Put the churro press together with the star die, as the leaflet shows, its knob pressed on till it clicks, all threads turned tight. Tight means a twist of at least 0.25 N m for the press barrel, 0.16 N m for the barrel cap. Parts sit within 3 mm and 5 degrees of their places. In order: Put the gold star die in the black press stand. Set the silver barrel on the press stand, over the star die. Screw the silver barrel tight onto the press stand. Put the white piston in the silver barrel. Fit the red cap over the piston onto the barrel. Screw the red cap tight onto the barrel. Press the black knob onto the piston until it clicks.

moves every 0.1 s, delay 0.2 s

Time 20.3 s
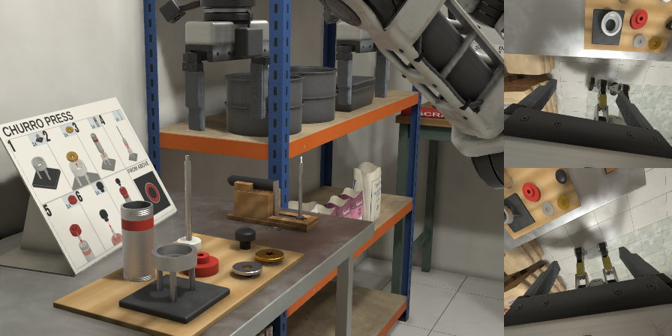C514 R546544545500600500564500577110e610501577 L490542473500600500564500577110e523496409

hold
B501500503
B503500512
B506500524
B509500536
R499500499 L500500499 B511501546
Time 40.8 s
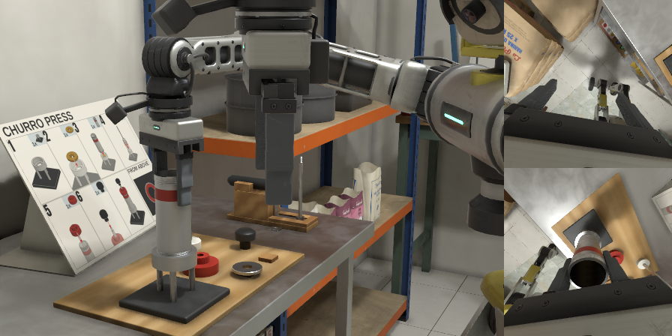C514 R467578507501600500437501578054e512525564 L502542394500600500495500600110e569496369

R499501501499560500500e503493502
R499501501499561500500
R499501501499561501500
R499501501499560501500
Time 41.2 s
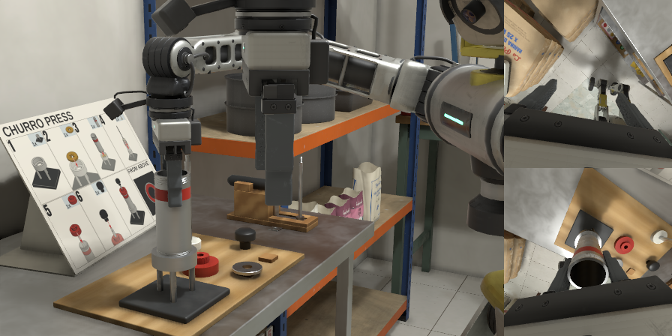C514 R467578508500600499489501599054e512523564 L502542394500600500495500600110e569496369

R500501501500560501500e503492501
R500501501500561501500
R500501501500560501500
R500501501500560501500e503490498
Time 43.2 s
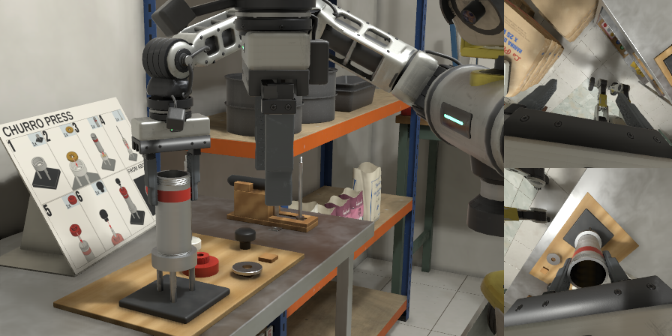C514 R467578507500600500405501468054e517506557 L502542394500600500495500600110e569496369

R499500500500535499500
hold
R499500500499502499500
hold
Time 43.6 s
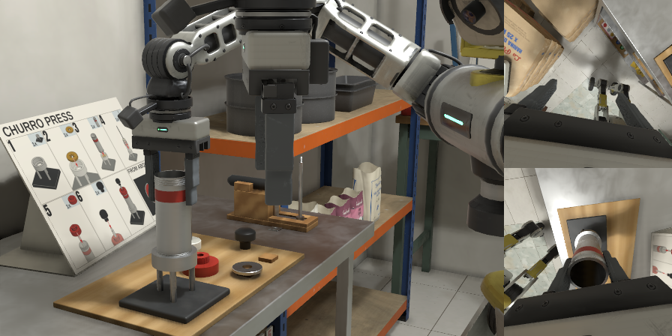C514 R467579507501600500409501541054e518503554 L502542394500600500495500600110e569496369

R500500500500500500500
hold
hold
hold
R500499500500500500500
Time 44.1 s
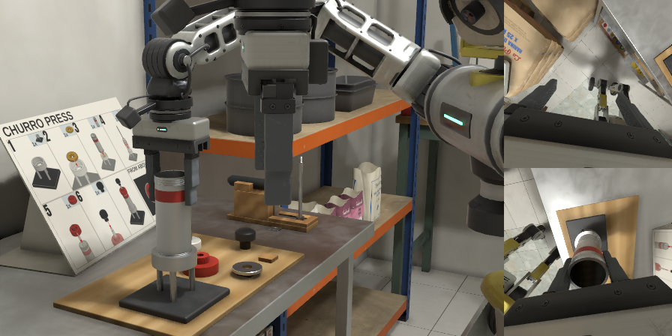C514 R467579507500600500410500543054e518503554 L502542394500600500495500600110e569496369

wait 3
R500499500500500500510
R500500500
hold
R500501500500484499500
R500501500500460499500
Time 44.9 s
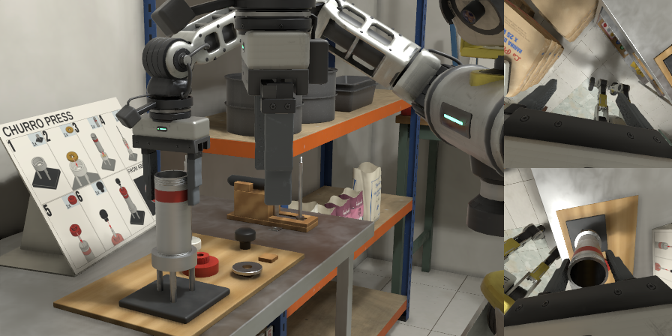C514 R467578507500600500410500543064e518503554 L502542394500600500495500600110e569496369

R500501501500445499500
R500501501500440500500
R500500500499440500500
R500500500500440500500
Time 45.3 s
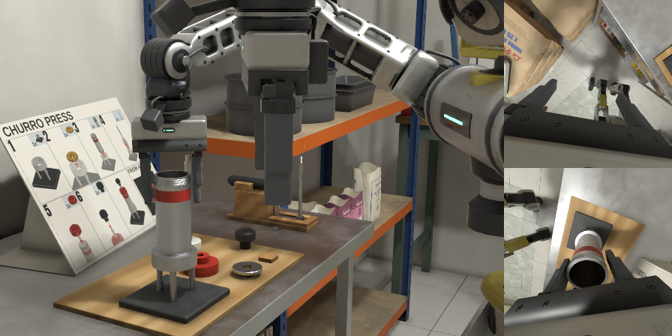C514 R467579508502600501401502484064e517506556 L502542394500600500495500600110e569496369

R500500500500440500500
R500500500500440500500e498507504
R500500501500441500500
R500501500500441500500
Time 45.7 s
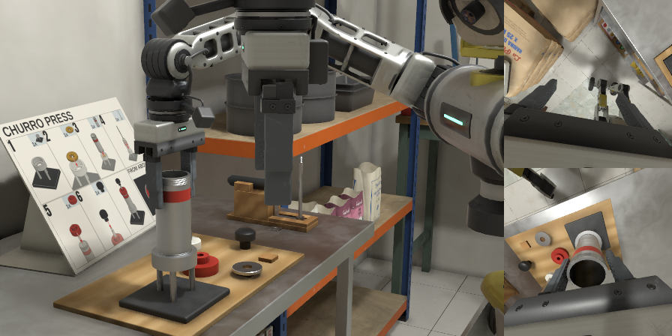C514 R467579508501600501452501412064e515511559 L502542394500600500495500600110e569496369

R500501500500440500500
R500500500500440500500
R500500500500440500500e499505503
R500500500500440500500
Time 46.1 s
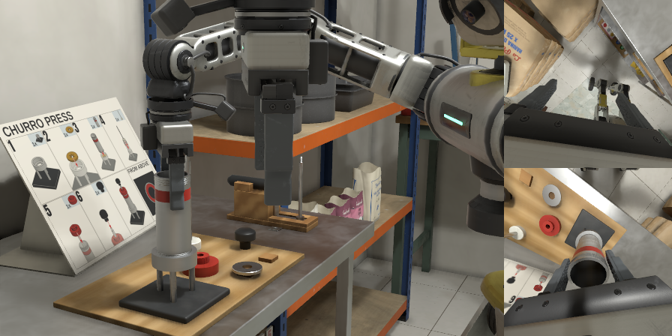C514 R467579508500600501538502408064e514515561 L502542394500600500495500600110e569496369

R500500500500440500500
R500500500500441500500
R500500500500441500500
R500500500500440500500e499505502
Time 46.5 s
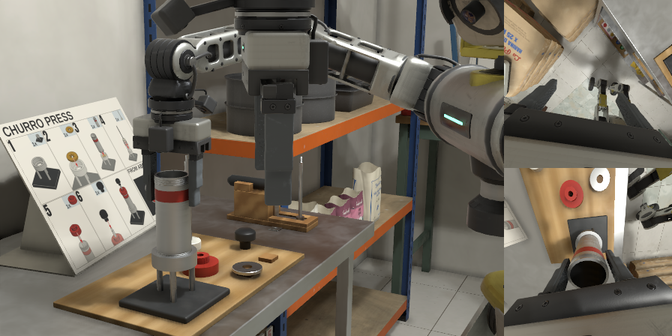C514 R467579508499600501596502473064e514518563 L502542394500600500495500600110e569496369

R500500499500440500500
R500500499500440500500
R500500500500456500500
R500500501500480500500
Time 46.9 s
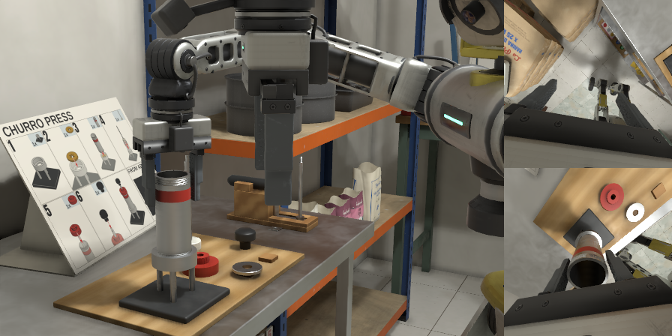C514 R467579507498600499581502558064e513521564 L502542394500600500495500600110e569496369

R500500500
hold
R500500499500500500460
R500500500500500500460
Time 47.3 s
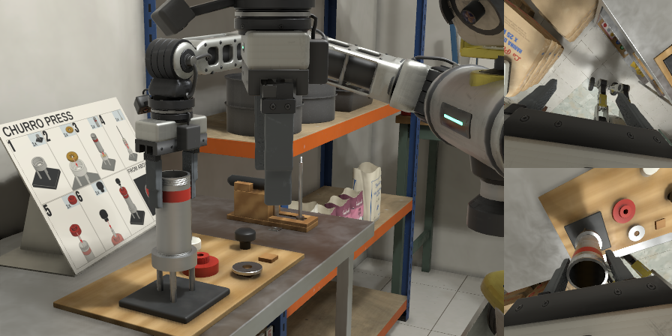C514 R467579508499600499561502579064e513522565 L502542394500600500495500600110e569496369

R500500500500500500460
R500500500500500500490
R500500500499501500490
R500500500499516500490
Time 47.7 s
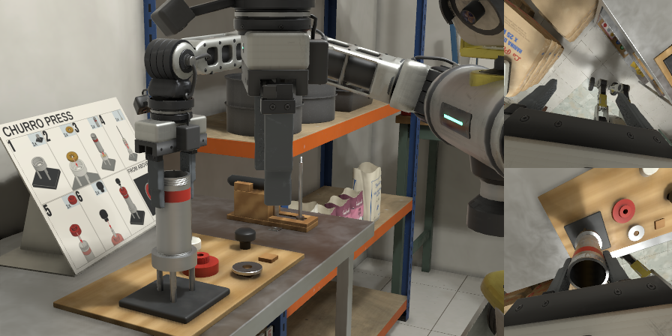C514 R467579508499600500561501579055e513522564 L502542394500600500495500600110e569496369

R500500500499540500500
R500500500499555501500e502491499
R500500500500559501500
R499500500500560501500
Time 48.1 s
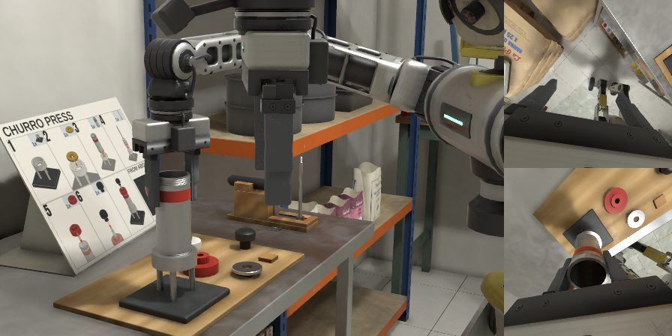C514 R467579508499600500587501550055e513522564 L502542394500600500495500600110e569496369

R499500500500560501500
R500500501500560501500e502491497
R500500501500560501500
R500500501500560501500
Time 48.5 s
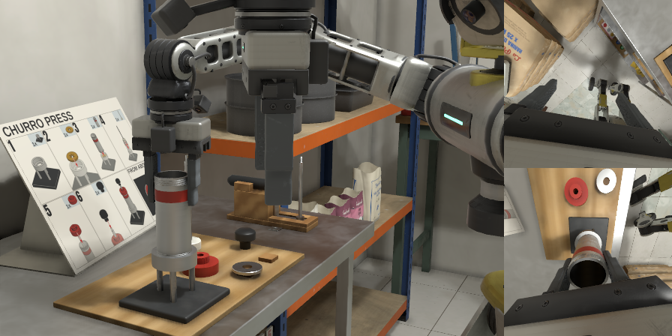C514 R467579508499600500593501463055e513519563 L502542394500600500495500600110e569496369

R500500500501559501500
R500500500501559500500e502490494
R500500501501560500500
R500500501501560500500
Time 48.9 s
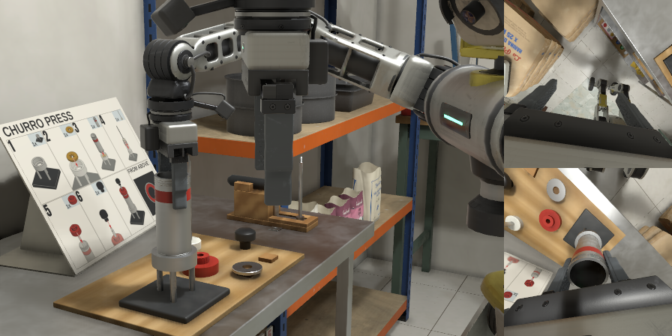C514 R467579508500600501530501405055e514515562 L502542394500600500495500600110e569496369

R500500501501560500500
R500500501501560500500
R500500500501560499500e503488492
R500500500501560499500
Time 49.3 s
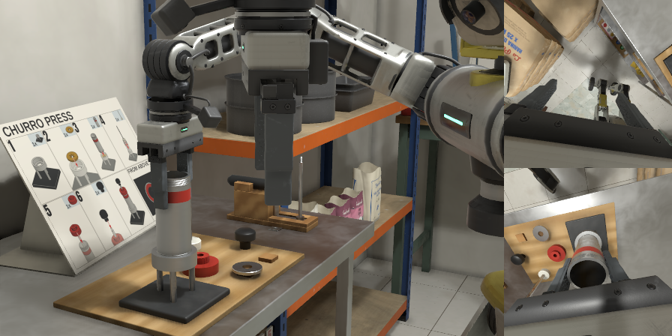C514 R467579508501600500444501417055e515512560 L502542394500600500495500600110e569496369

R500500500501560499500
R500500501500560499500
R500500500500560499500
R500500500500544499500
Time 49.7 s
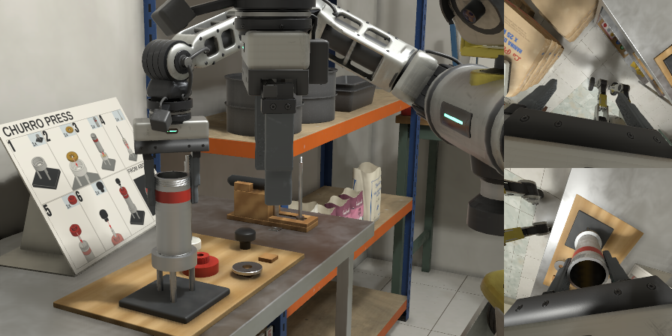C514 R467579508501600500400501493055e516507557 L502542394500600500495500600110e569496369

R500500500500520499500
hold
hold
R500499501500500499510
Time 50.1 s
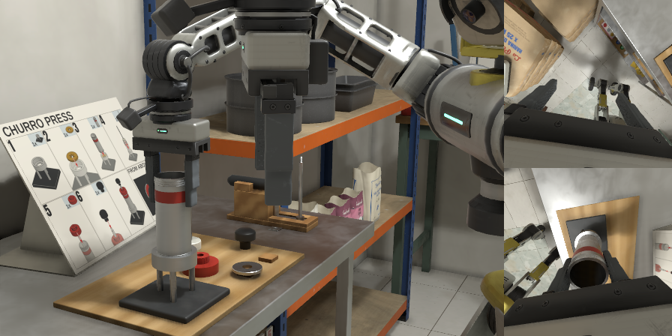C514 R467579507500600499410501543055e518504555 L502542394500600500495500600110e569496369

hold
hold
hold
R501501499500494500500
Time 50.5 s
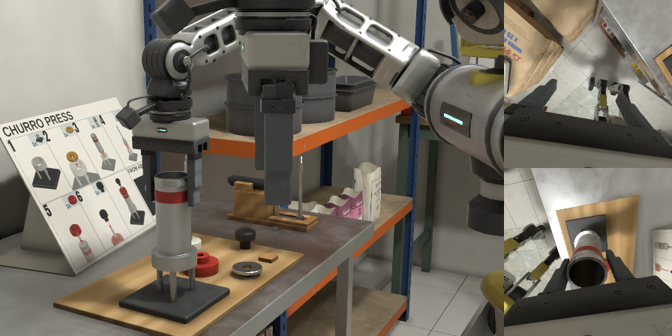C514 R467579508501600499410501543065e518504555 L502542394500600500495500600110e569496369

R501501499500472500500
R500500500500451500500
R499500501500442500500
R500500501500441500500e497508504
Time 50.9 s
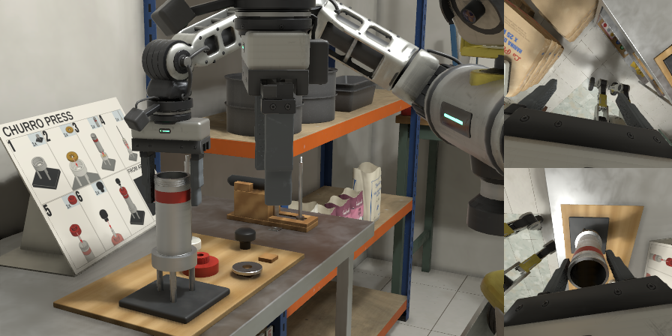C514 R468579508501600500401501516065e517505556 L502542394500600500495500600110e569496369

R500500500500440500500
R500500500500440500500
R500500500500440500500
R500500500500440500500
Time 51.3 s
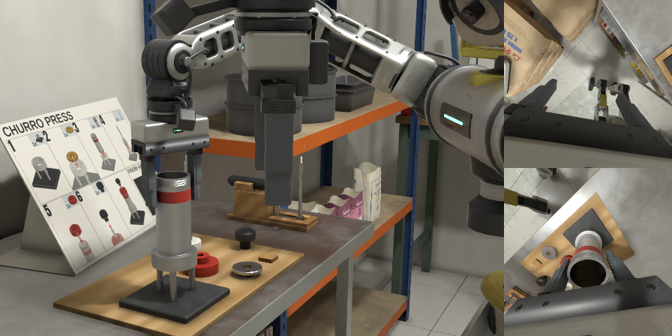C514 R467579508501600501426501433065e516509558 L502542394500600500495500600110e569496369

R500500500500441500500
R500500500500441500500e498506503
R500500500500440500500
R500500500500440500500
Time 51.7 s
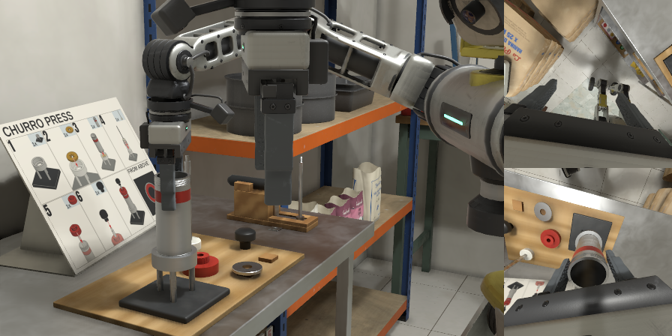C514 R467579508500600501505501400065e514514561 L502542394500600500495500600110e569496369

R500500499500440500500
R500500500500440500500
R499500500500440500500e499506503
R500501500500441500500
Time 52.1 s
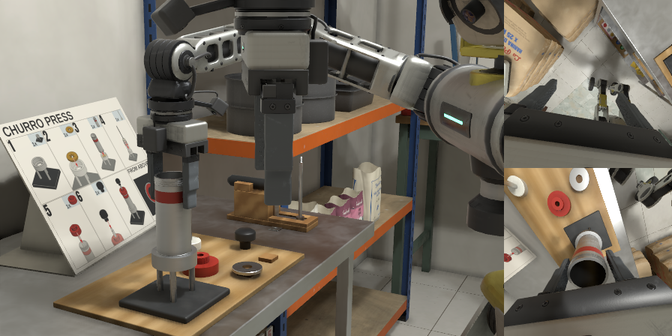C514 R467579508499600501582501442065e514517562 L502542394500600500495500600110e569496369

R500500500500441500500
R500500500500440500500
R500500500500440500500e499506502
R500500499500446500500
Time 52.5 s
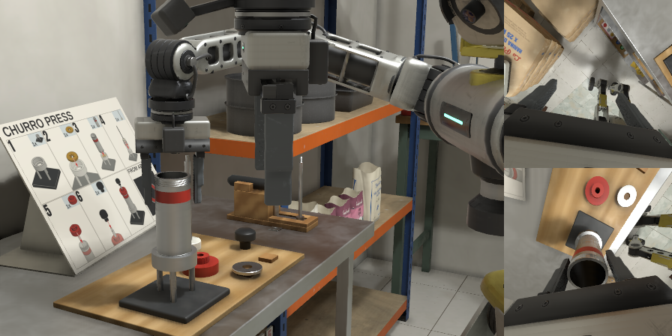C514 R467579508498600500592502538065e513521564 L502542394500600500495500600110e569496369

R500500499500467500500
hold
hold
R500500500500500500460
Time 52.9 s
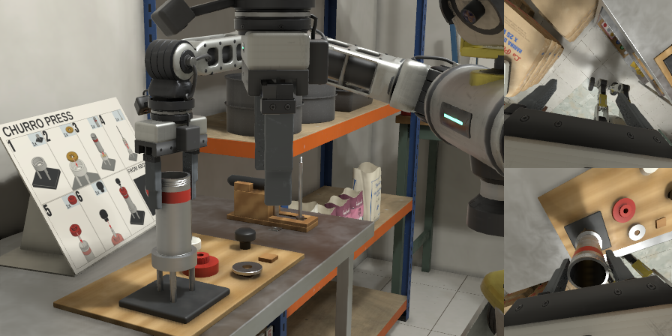C514 R467579508499600499561501579065e513523565 L502542394500600500495500600110e569496369

R500500500500500500460
R500500500500501500460
R500500500500501500490
R500500500499500500490
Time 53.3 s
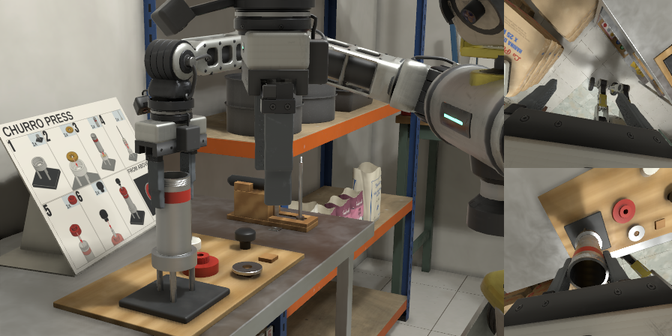C514 R467579508499600500561501579054e513523564 L502542394500600500495500600110e569496369

R500500500499515500490
R500500500499540500500
R500500500500555501500e502491498
R500500500500559501500
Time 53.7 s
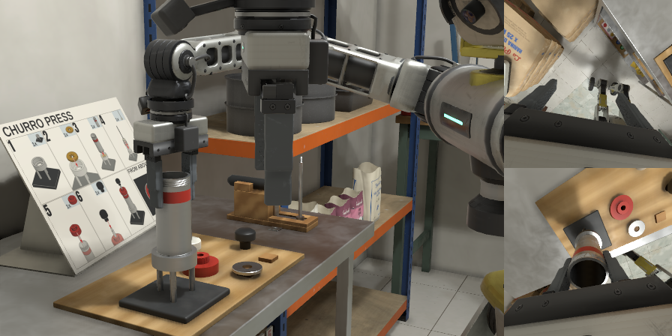C514 R467579508499600500574501567054e513522564 L502542394500600500495500600110e569496369

R500500500500560501500
R499500500500560501500
R499500500500560501500e502491497
R500500500500560501500
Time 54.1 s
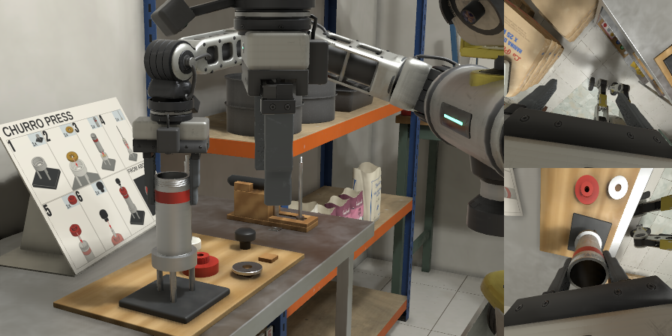C514 R467579508499600500597501474054e513519563 L502542394500600500495500600110e569496369

R500500501501560501500
R500500501501560500500
R500500501501560500500e502490494
R500500501501560500500
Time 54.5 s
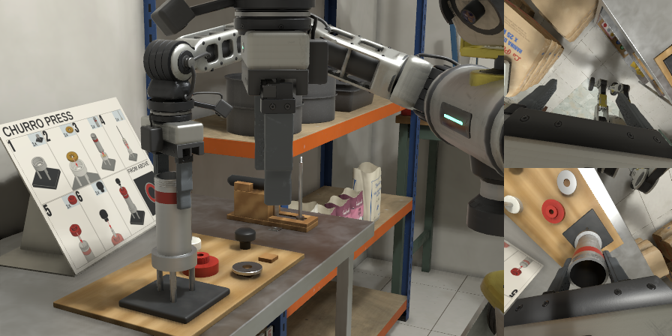C514 R467579508500600501550501413054e514516562 L502542394500600500495500600110e569496369

R500500500501560500500
R500500500501560500500
R500500501501560500500
R500500501501560499500e503489493
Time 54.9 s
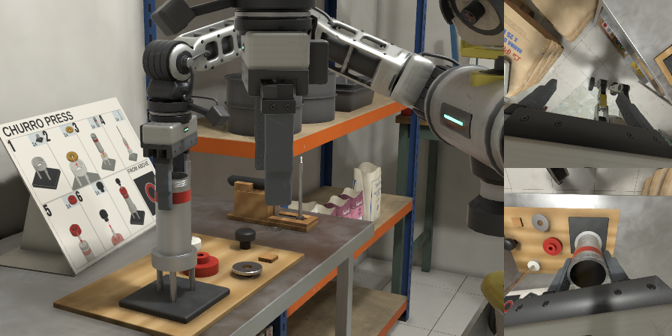C514 R467579508500600500463501407054e515513560 L502542394500600500495500600110e569496369

R500500501501559499500
R500500500500559499500
R500500500500560499500
R500500500500560499500
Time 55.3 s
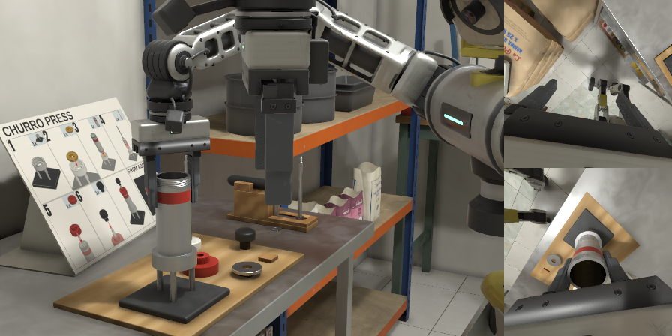C514 R467579508501600500405501470054e516508558 L502542394500600500495500600110e569496369

R500500500500544499500
R500500500500520499500
R500500501500505499500
hold
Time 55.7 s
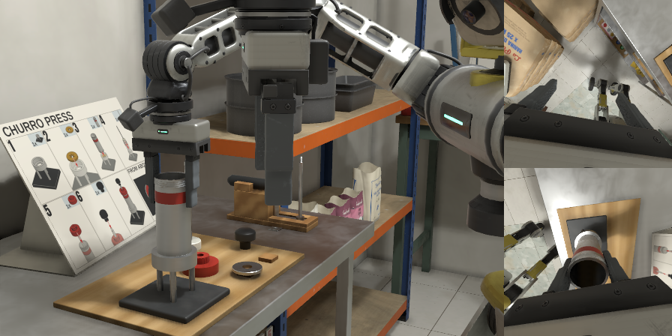C514 R467579507500600500409501541054e517505556 L502542394500600500495500600110e569496369

R500500501500500499510
hold
hold
R501500499500484499500
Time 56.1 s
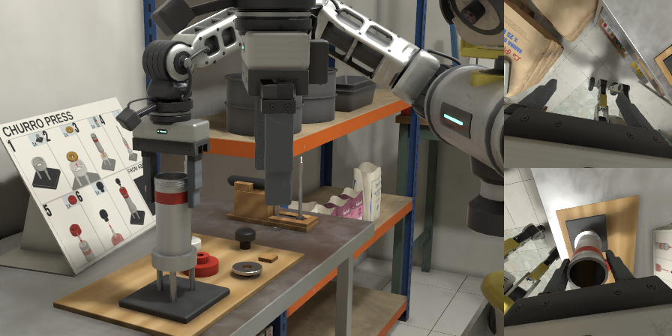C514 R467579508500600500410501543064e517504555 L502542394500600500495500600110e569496369

R501500499500460500500e498505503
R500500500500445500500
R500500500500441500500
R500500501500440500500
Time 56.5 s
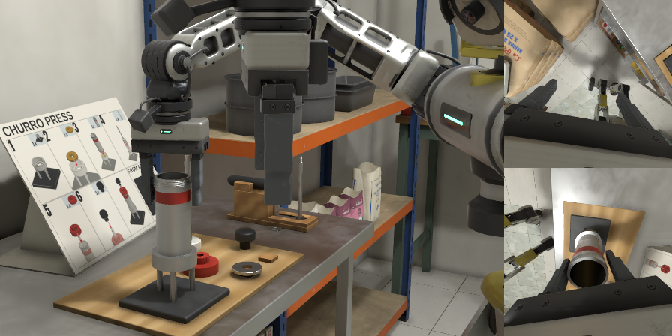C514 R467579508501600500400501506064e517506556 L502542394500600500495500600110e569496369

R500500501500440500500
R500500500500440500500
R500500500500440500500e498506503
R500500500500440500500
